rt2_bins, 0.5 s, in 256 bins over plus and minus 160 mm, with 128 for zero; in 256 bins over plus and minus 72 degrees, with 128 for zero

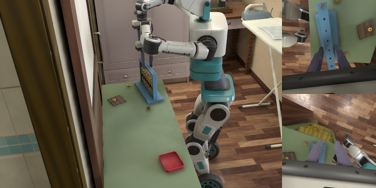R 460 -187 248, 0 0 -100, -89 -45 0, 41. L 402 57 199, 0 0 -100, 89 46 0, 37. Base. Camera 141 1799 1081, 15 -84 -53, -99 -14 -5

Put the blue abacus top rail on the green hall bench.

0 128 128 128 128 128 128 173 128 128 128 128 128 128 254 128 128 128
